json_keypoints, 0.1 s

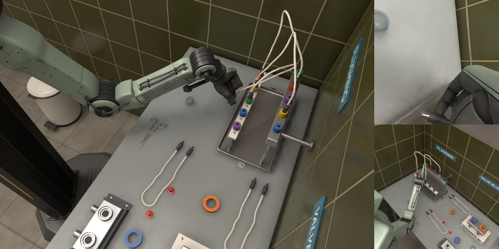R 742 51 952, 53 -37 -76, 21 93 -31, 0, tips 21 41 127, 25 67 130, 8 54 76, -13 51 68. Base. Camera 521 -584 1770, 4 55 -83, 100 -7 0
{"arm": {"points": [678.3, 95.9, 1043.4, 739.4, 41.8, 954.8, 743.7, 60.4, 948.7], "thumb": [21.0, 41.5, 127.0], "index": [24.7, 67.4, 129.8], "middle": [8.1, 53.8, 75.8], "ring": [-13.5, 50.6, 67.8]}, "base": [0.0, 0.0, 0.000]}

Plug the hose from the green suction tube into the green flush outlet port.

{"arm": {"points": [691.3, 120.0, 1077.5, 758.1, 61.9, 995.8, 764.2, 80.1, 990.3], "thumb": [26.2, 68.0, 111.0], "index": [30.6, 42.1, 111.1], "middle": [8.1, 53.3, 76.4], "ring": [-13.5, 50.7, 67.6]}}
